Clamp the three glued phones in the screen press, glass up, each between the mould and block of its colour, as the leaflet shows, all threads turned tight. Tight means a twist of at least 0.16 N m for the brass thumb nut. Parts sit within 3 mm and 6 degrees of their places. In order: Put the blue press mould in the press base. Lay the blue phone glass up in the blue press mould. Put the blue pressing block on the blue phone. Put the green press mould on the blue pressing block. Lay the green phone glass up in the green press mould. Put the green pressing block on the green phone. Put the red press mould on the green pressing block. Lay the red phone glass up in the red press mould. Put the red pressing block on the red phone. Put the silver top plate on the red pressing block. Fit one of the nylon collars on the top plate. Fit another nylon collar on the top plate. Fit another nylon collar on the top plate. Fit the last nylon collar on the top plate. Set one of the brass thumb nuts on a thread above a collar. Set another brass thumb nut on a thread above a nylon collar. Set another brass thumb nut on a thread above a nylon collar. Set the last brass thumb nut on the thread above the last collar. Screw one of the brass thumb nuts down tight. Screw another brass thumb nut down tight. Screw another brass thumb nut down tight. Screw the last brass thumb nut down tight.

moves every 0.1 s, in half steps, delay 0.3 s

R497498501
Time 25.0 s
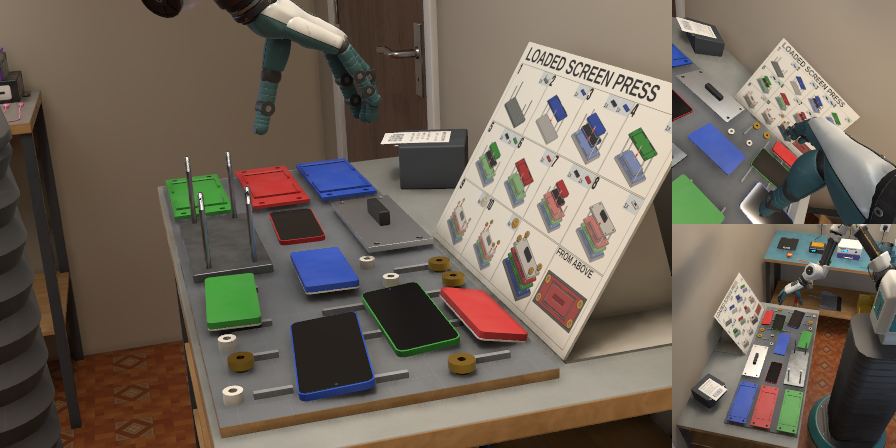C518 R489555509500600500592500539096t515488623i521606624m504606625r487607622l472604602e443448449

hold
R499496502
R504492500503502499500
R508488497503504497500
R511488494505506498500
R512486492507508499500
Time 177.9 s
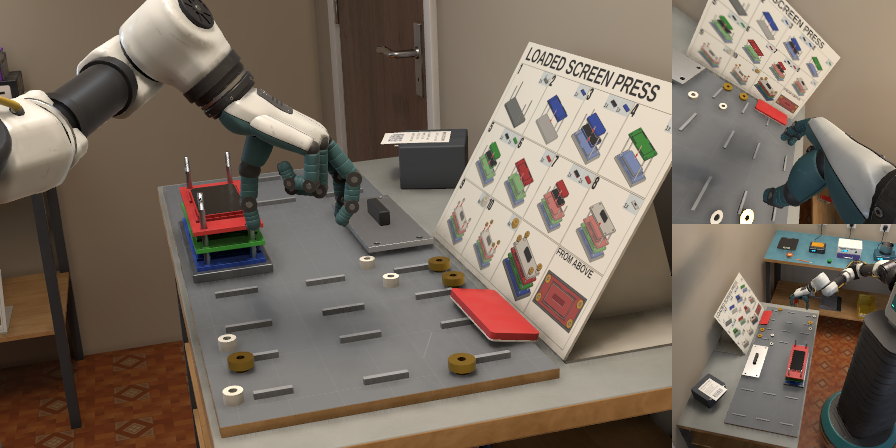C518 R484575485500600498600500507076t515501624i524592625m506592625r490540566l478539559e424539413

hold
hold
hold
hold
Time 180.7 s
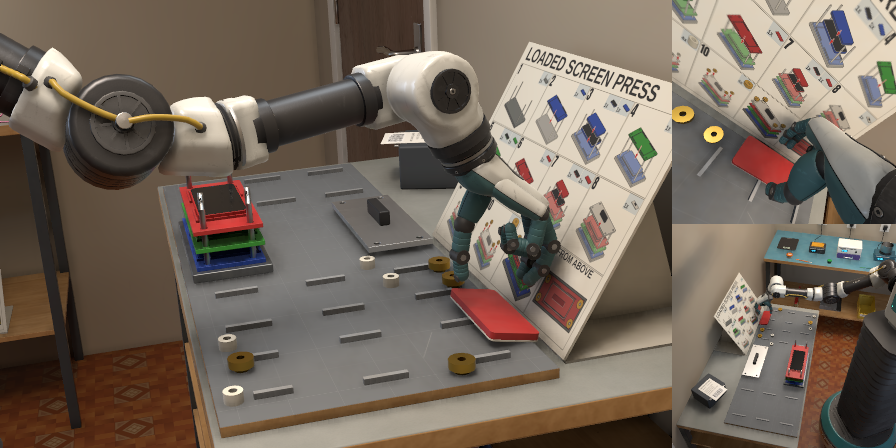C518 R536599497483598496596517524061t515509625i524585625m506585626r490540566l479539560e443548472

hold
R496494499
R495494496
R493494495
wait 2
R497498501
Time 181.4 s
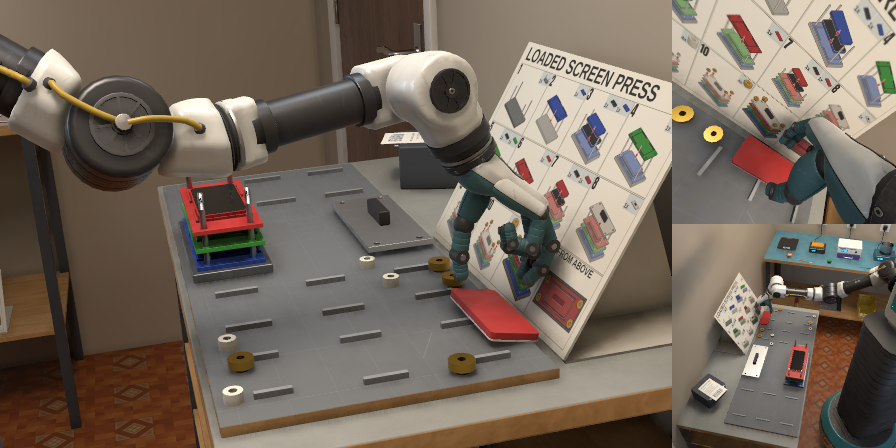C518 R536599496483599496596517523061t515509625i524585625m506585626r490540566l479539560e443548472

R496508500
R492518499
R489530496499500502500
R489534496
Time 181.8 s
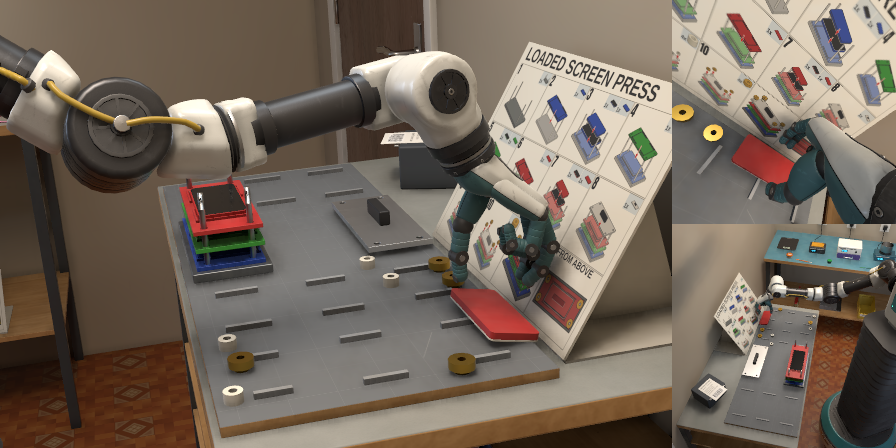C518 R536599496483599496596517523061t515509625i524585625m506585626r490540566l479539560e443548472

R490526498
R492512499
R494502500
R492500499
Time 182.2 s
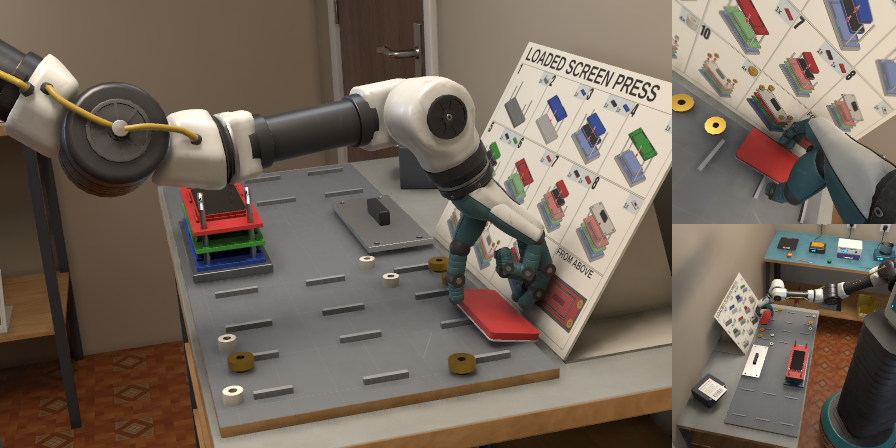C518 R534606495482598496595518523061t515509625i524585625m506585626r490540566l479539560e442550472

R488500497m500500499
R484500496
R484500498m500498500
R484498498
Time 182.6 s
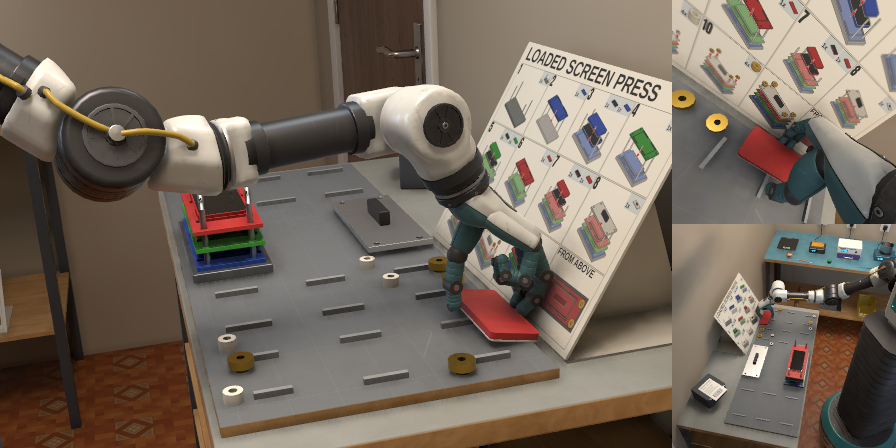C518 R534607495483598496596518523062t515509625i524585625m506586626r490540566l479539560e441551472

hold
Rm500498500
R498490499500500500500i500499500
R500484500501500496500
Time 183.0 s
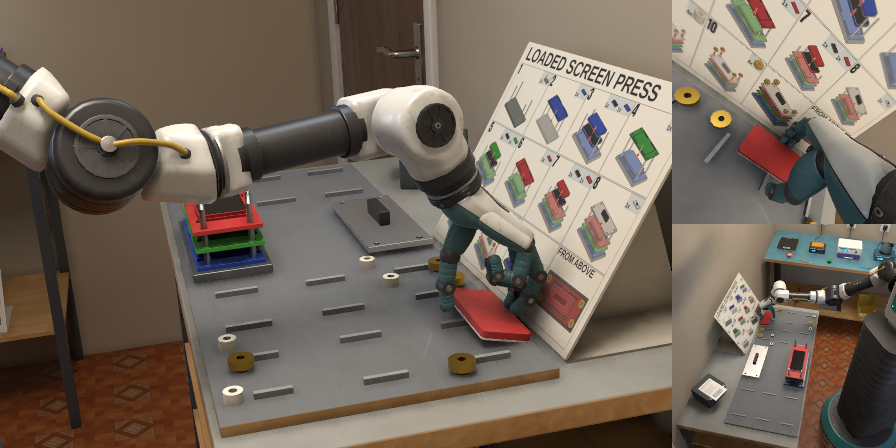C518 R531607495483598496596517523062t515509625i524585625m506586625r490540566l479539560e439553469

R504480501503500493500
R504482501501500492500
R502488501m500501500
R499494502501500498500
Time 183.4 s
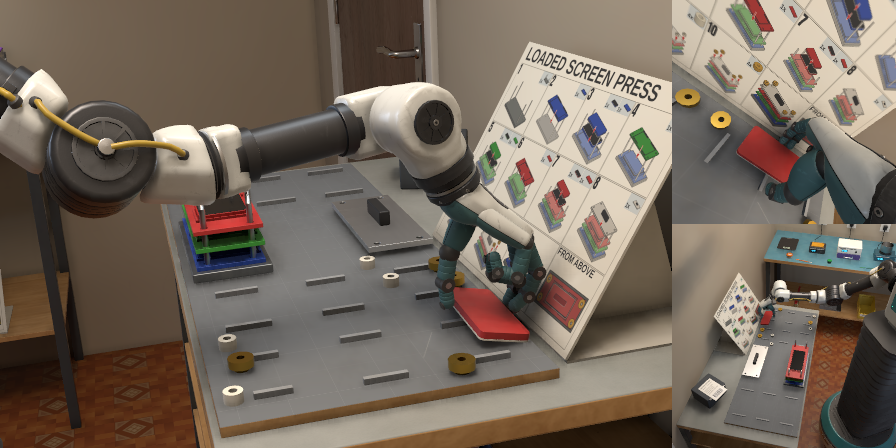C518 R532605495485599497596516524061t515509625i524585625m506584625r490540566l479539560e439553468

hold
hold
hold
R496494499
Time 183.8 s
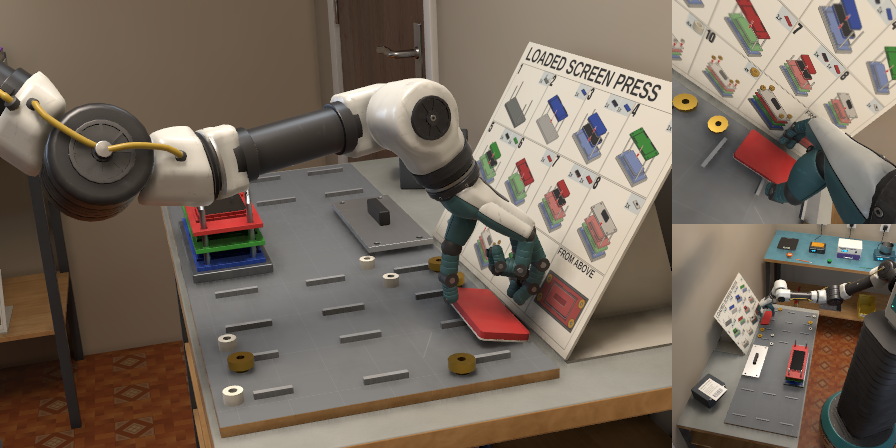C518 R533604495488599497596513524061t515509625i524585625m506585625r490540566l479539560e438554467

hold
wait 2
R497506497499504502500t500498500i500503500m500503500
R498516495499508504500
R495520496m500502500
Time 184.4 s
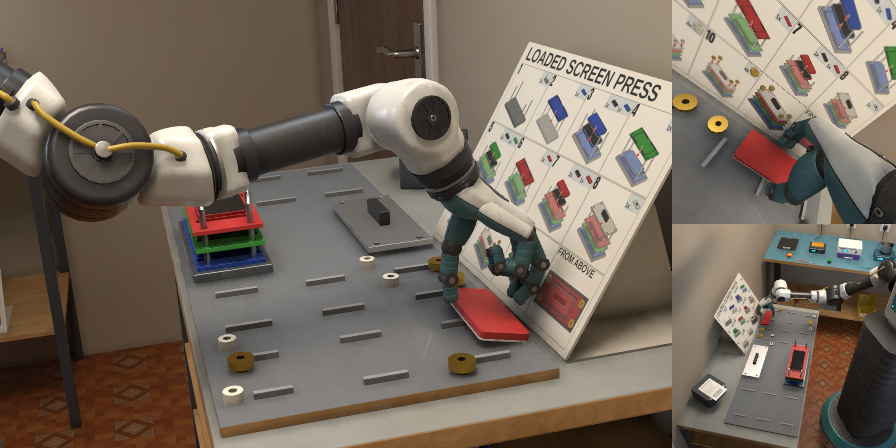C518 R533604495488599497596513524061t515509625i524585625m506585625r490540566l479539560e438554467

R494520498
R494512500
hold
hold
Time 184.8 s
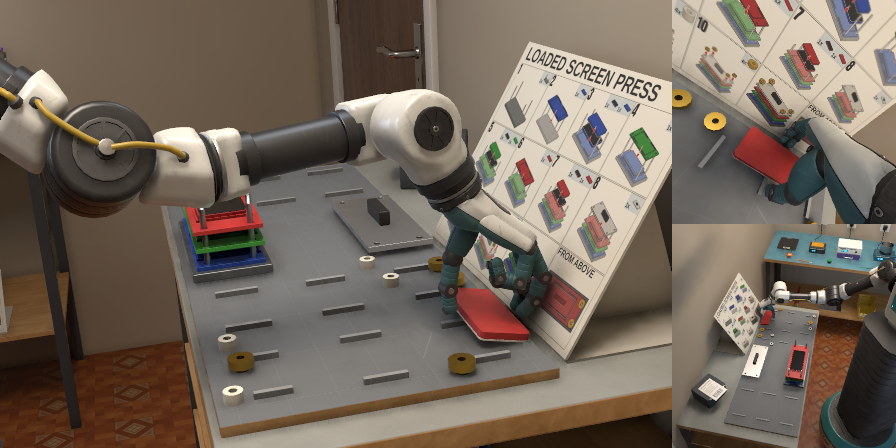C518 R533608494486599497597515520066t515507625i524587625m506587625r490540566l479539560e439553469

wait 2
Rt500512500i500488500m500488500
hold
Rt500511500i500493500m500492500
Rt500502500i499500500m500499500r500500499
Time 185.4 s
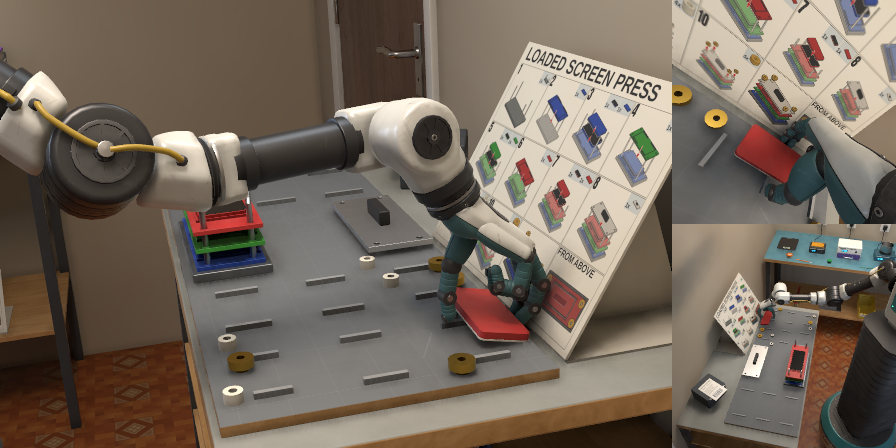C518 R533609494486599497597515520065t515507625i524587625m506587625r490540566l479539560e438554469

Rt501508499i499498499m500497499r500500497l500500498
Rt501513498i499494499m500494498l501500497
Rr500500497
Rt500514498i500491499m500491498r500500497l501501497
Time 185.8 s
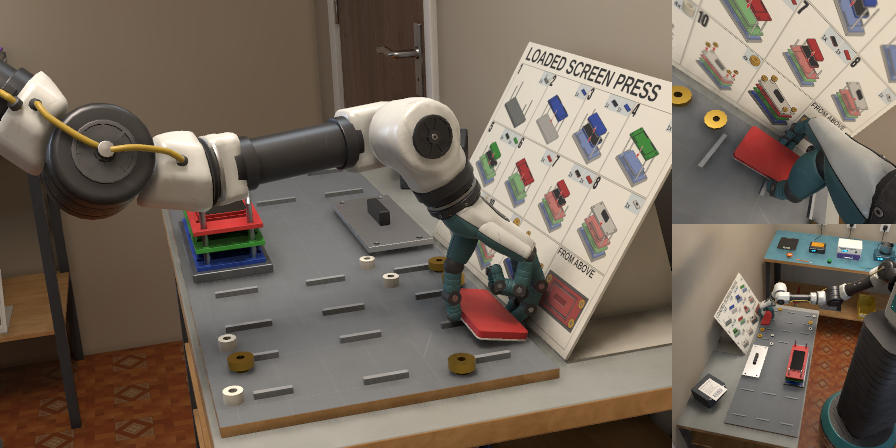C518 R533609494486599497597514520054t515513625i524581626m506581626r490540566l479539560e438554469

Rr500500497
Rr500500497l500500498
Rt501514498r500500497l500500498
R496490499
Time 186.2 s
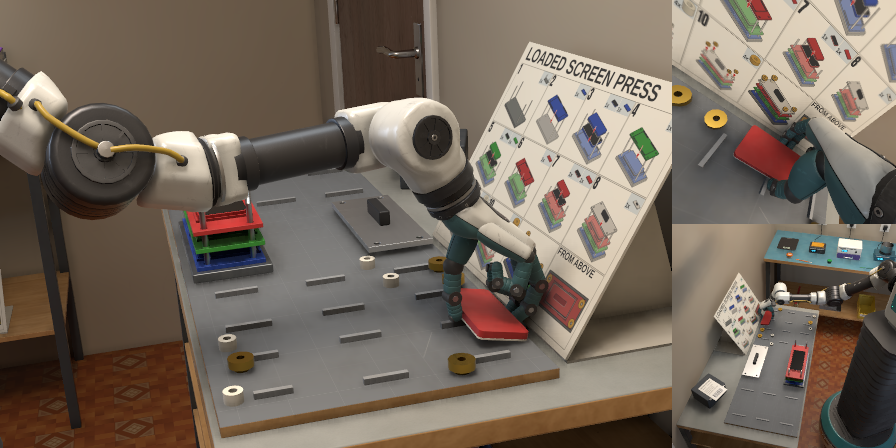C518 R533609494486599497597514520052t515515624i524581625m507581625r490540562l479540556e438554469

R496480499m499491499r500501497l500501498
R496458499
R497436501
R497416501r500501499l500501499
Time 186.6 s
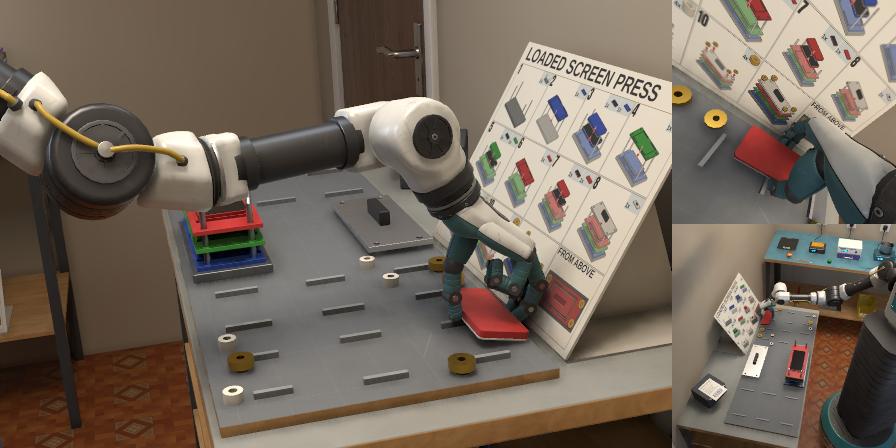C518 R533609494486599497597515520052t515514624i524581625m507581625r490540559l479540553e438554469

R497400501
R497398501
R498404499t502515498r499501499
R496424500
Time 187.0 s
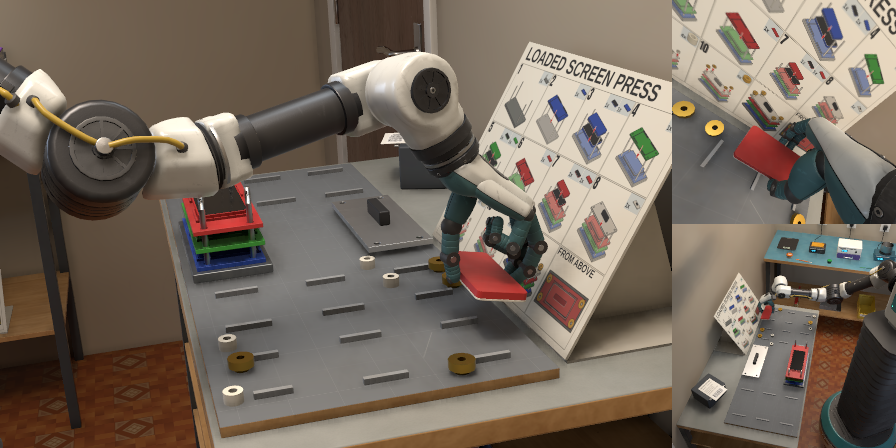C518 R532595494486599497597514520051t515514624i524580625m506580625r490541557l478541552e439553466

R496446499
R496468500
R497484501
hold
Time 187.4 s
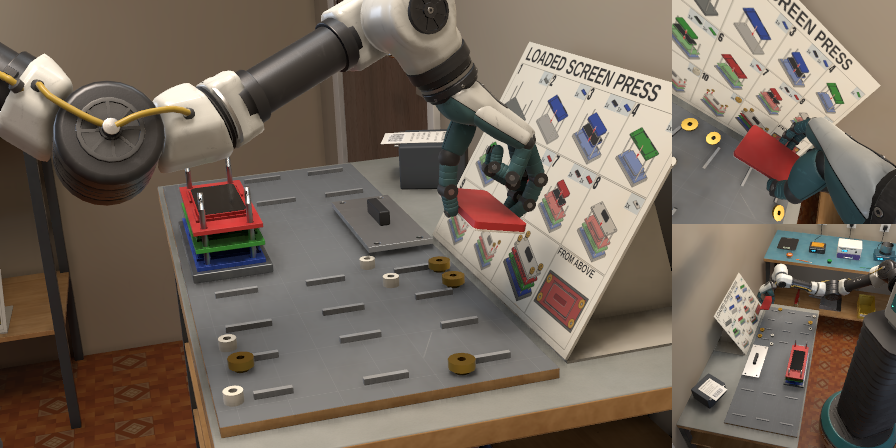C518 R532578494486599497597514520051t516514624i524580625m506580625r490542556l478541551e443548464

hold
hold
hold
Rt500515498r500501500 B500500501
B501505509
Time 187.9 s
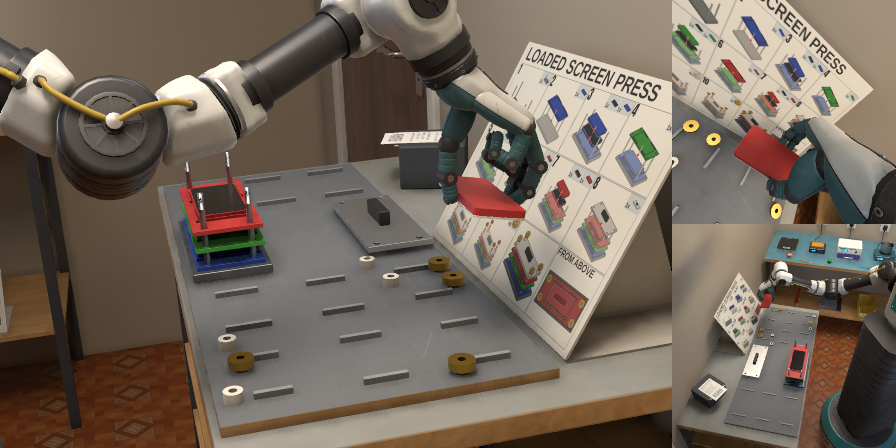C518 R533575494486599497597515520051t516514624i524580625m506580625r490542556l478542551e443547464

B502512524
B503521541
R493492508498500499500 B503528555
B504532563
B504533566
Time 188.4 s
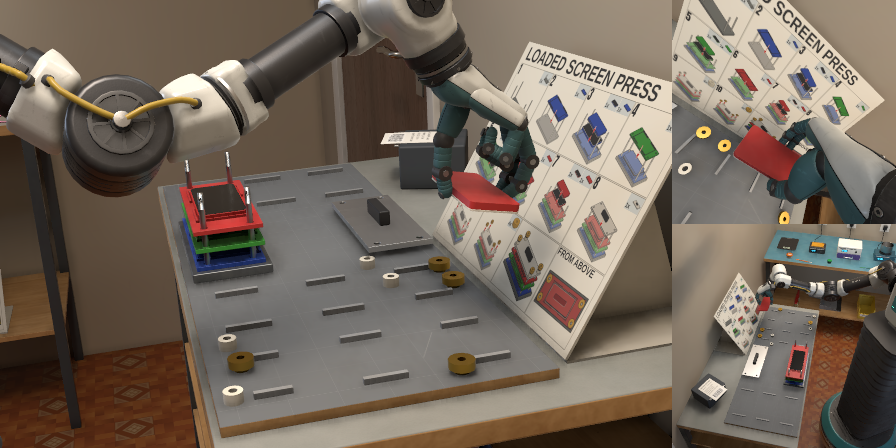C518 R531576505486599497596515525051t516514624i524580625m506580625r490543556l478542551e443547469

R499496497 B504532563
B503528555
B502522544
B502514528
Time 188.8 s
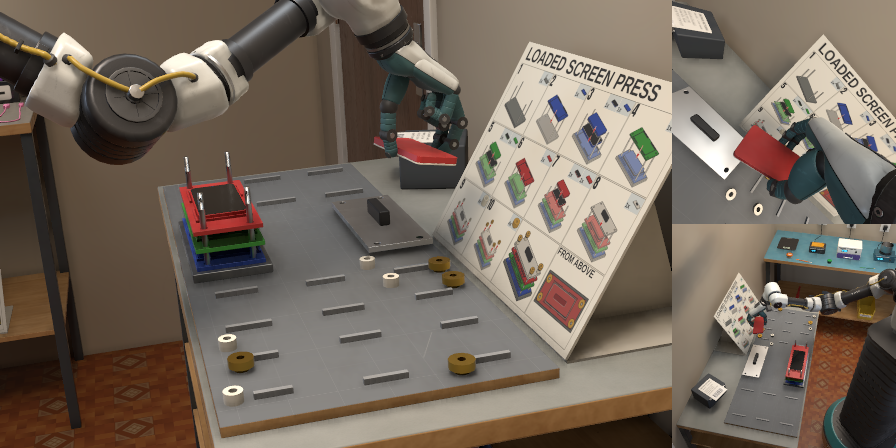C518 R517575553487599493589515542051t516514624i524580625m506580625r490543556l478542551e438547498

B501505512
hold
hold
hold
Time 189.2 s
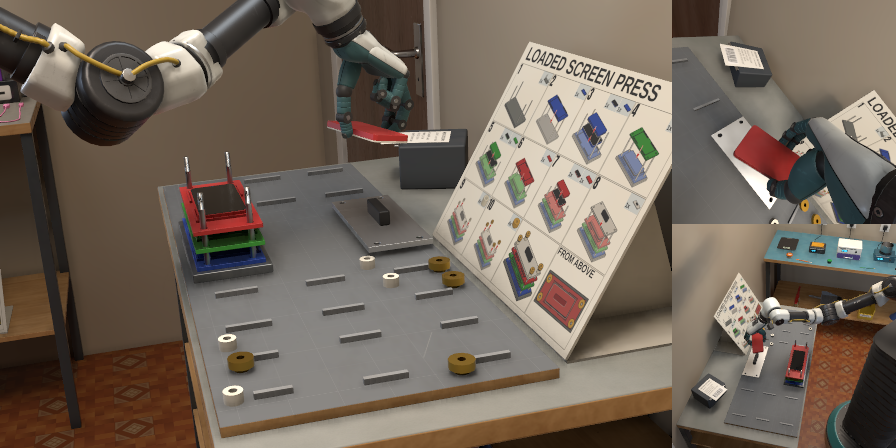C518 R504575578488599492584515552051t516514624i524580625m506580625r490543556l478542551e432547518

hold
hold
hold
hold
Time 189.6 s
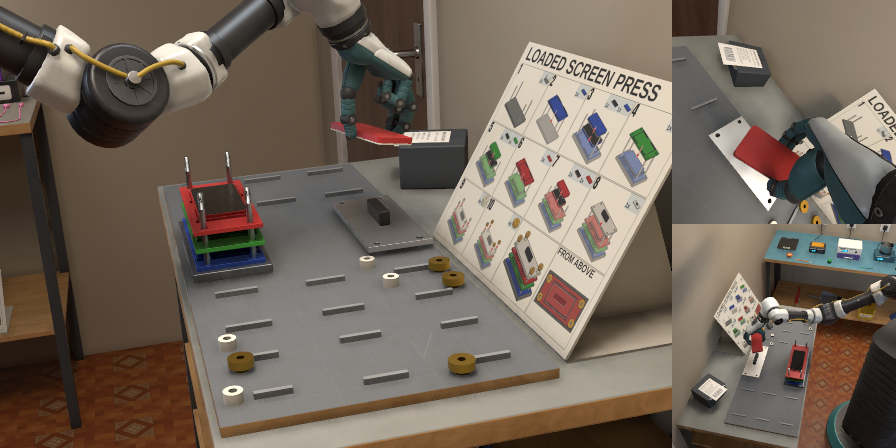C518 R506576577487599492584515552051t516514624i524580625m506580625r490543556l478542551e432547518

Rt499515498
hold
hold
R488494497501502498500
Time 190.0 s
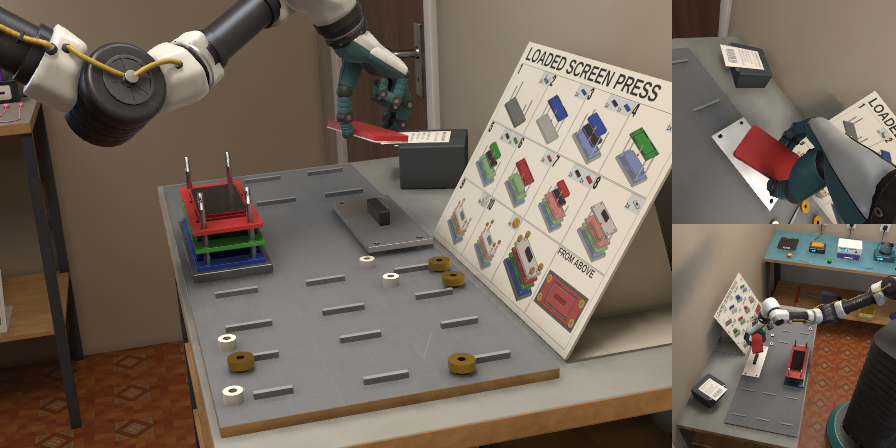C518 R505575578488599492584515552051t516514624i524580625m506580625r490543556l478542551e432547519

R474494496501504498500
R451496489501506496500
R423496482503512493500
R401496478504516491500
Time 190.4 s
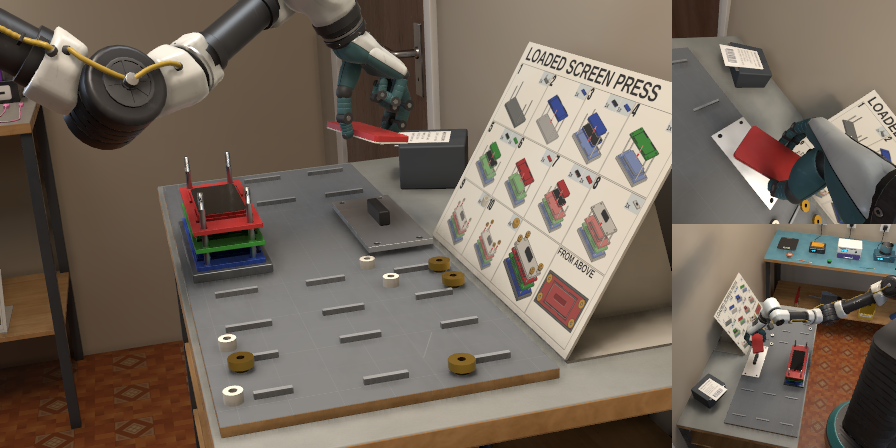C518 R504575577488599492585514551051t514514624i524580625m506580625r490543556l478542551e432548518

R391496476506516491500
R387496476506518491500t502515498i499492500m500492498
R386496478504518491500
R385498480504518491500
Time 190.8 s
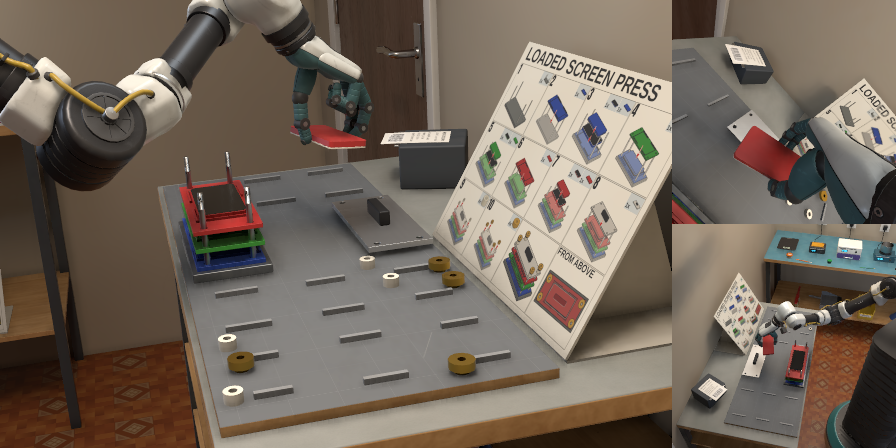C518 R488575574493600496590508544051t514514624i524580625m506580625r490543556l478542551e427556506

R385498480504518491500
R400512479503516493500
R422534484502512494500
R454546492501508498500
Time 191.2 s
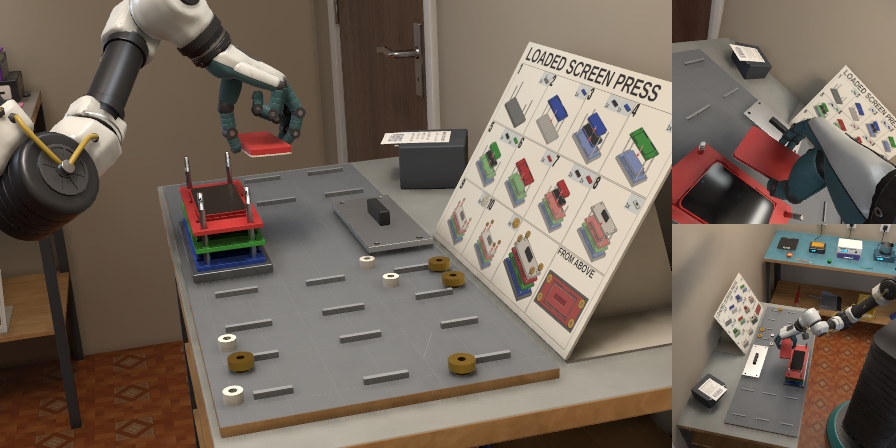C518 R465575569501600500595499532051t515514624i524580626m506580625r490543556l478542551e414567498

R481540499
R496524500
hold
R497500501
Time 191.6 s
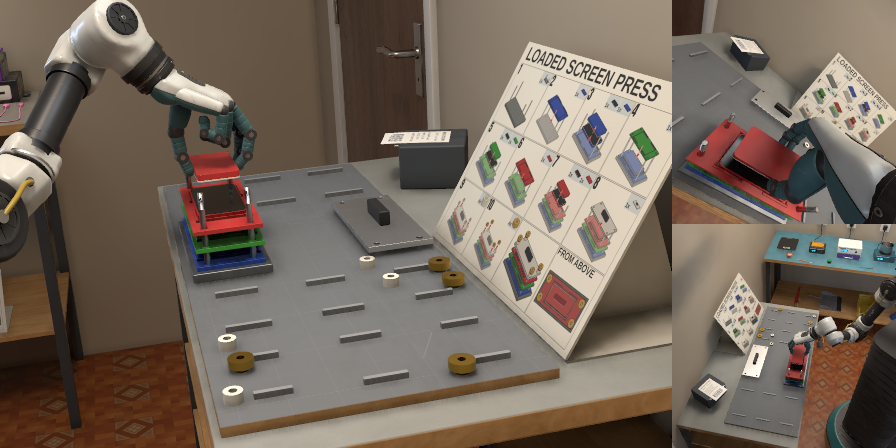C518 R451582566505600502597495524051t515514624i524580626m506580625r490543556l478542551e393577499

hold
hold
hold
hold
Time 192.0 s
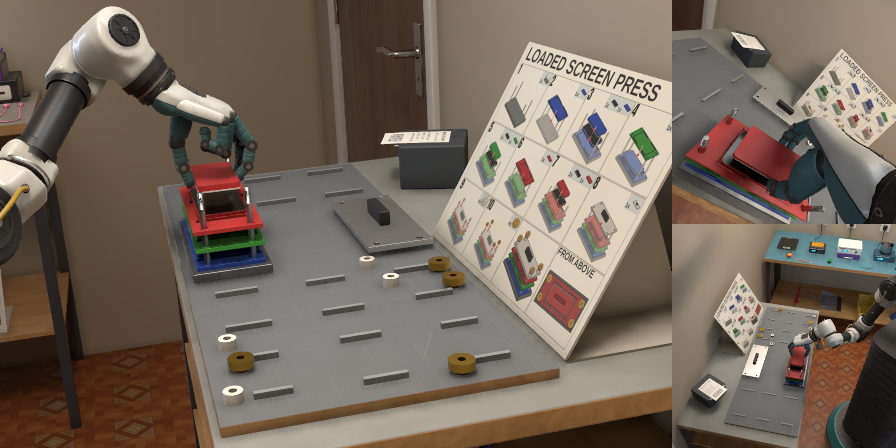C518 R451585565504600502597495524051t515514624i524580626m506580625r490543556l478542551e391577498

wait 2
R499496504
R500498504
R499498504
hold
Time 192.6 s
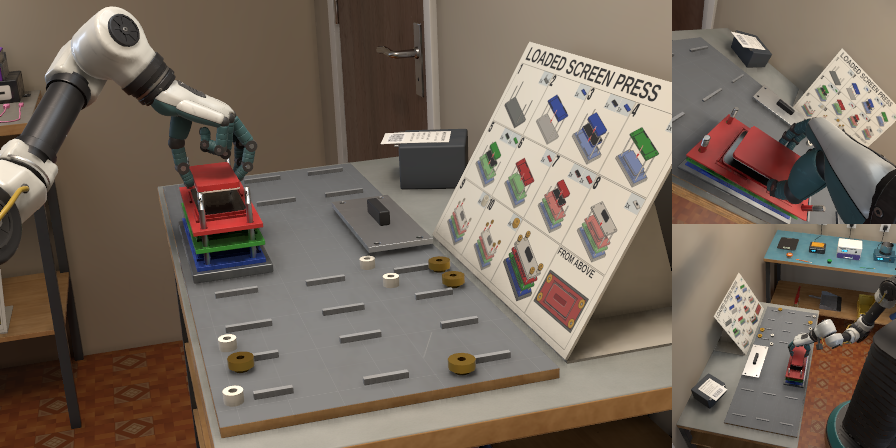C518 R451585565504600502597496524051t515514624i524580626m506580625r490543556l478542551e391578498

hold
hold
R497504501502500501500
R499512502
R499520502504500501500
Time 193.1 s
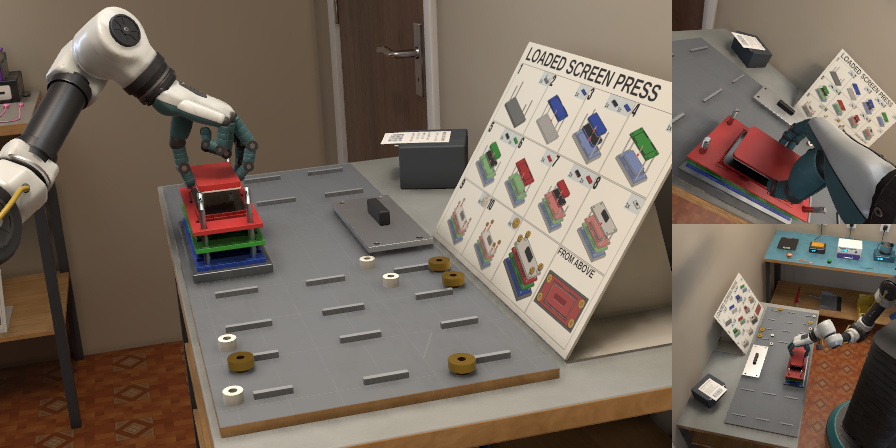C518 R451585566504600502597495524051t515514624i524580626m506580625r490543556l478542551e391578499

R499522502504500500500
R498520499
R497512501
R499504502502500501500
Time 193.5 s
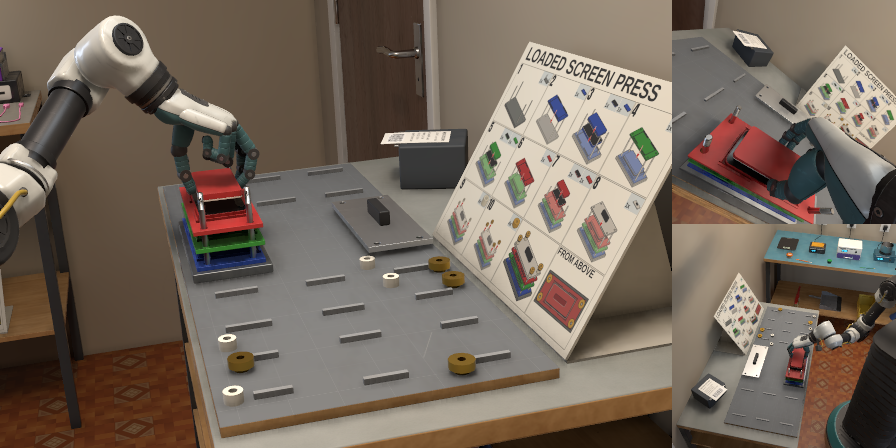C518 R451588566503600504597496524051t515514624i524580626m506580625r490543556l478542551e390578497

hold
hold
R497498501
hold
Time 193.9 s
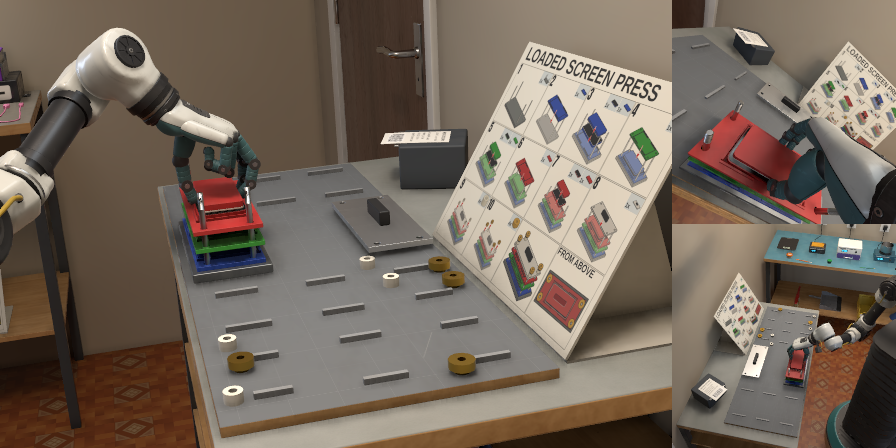C518 R451591566503600505597496524051t515514624i524580626m506580625r490543556l478542551e389578495

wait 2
Rt500508499i500496499m500496499
Rt501500500i500499500m500499500
Rt500498500i500502500m500502500
Rt500496500i500504500m500504500
Rt500493500i500507500m500508500r500499502l500500501
Rt500493500m500506500r500498504l500499504
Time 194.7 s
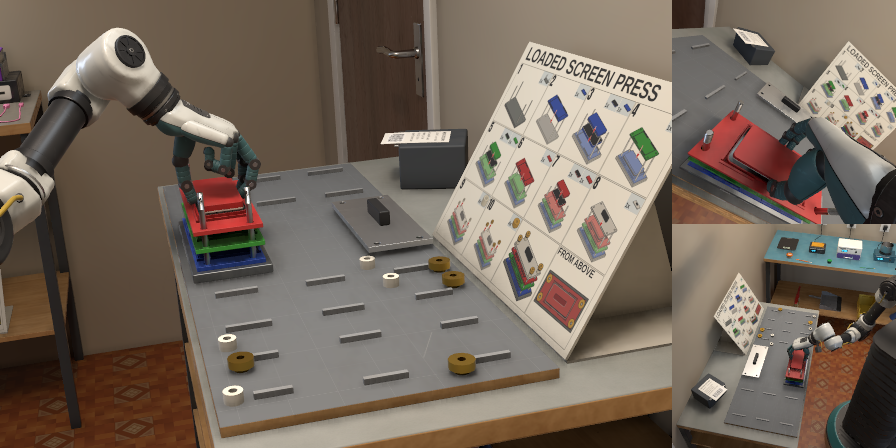C518 R451591566503600505597496524053t515513624i524580625m506580625r490543556l478542551e389578495

Rt500496500i500503500m500503500r500499503l500499503
Rt500499500r500499506l501498505
R497494501t500501500
R497488501r500499505l501500502
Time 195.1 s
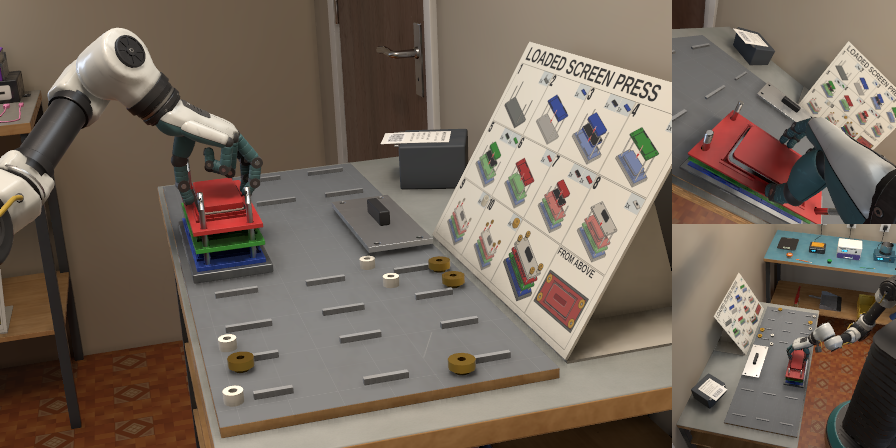C518 R451591566503600505597496524066t515506624i524587626m506587625r490542558l478541553e389578495

R497476501r500500502l501500502
R499464502r500500502
R499450502r500500501
R497440501l500500501
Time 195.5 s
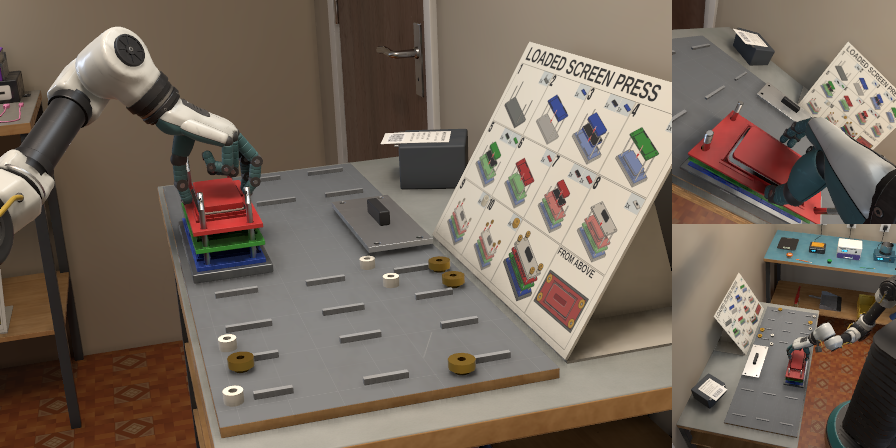C518 R451591566503600505597496524067t515506624i524587626m506588625r490540564l478539558e390578495

R497442501
R497456501
R497474501
hold
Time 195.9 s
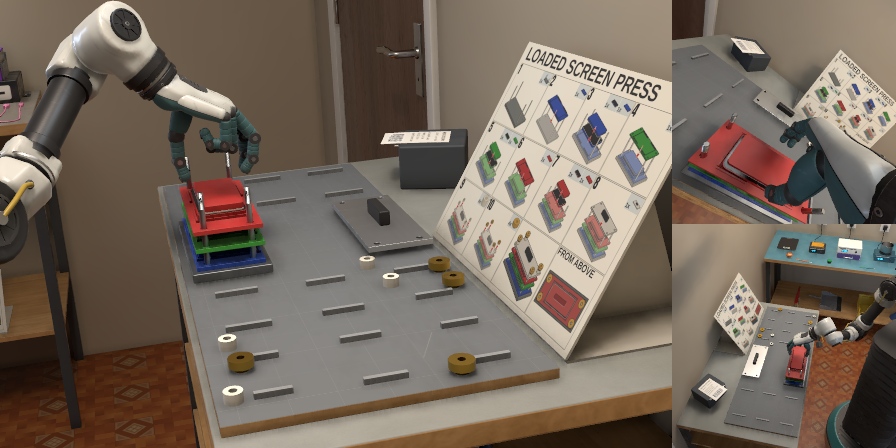C518 R451581566503600505597496524067t515506624i524587626m506588625r490540566l479539559e394577498

hold
hold
hold
hold
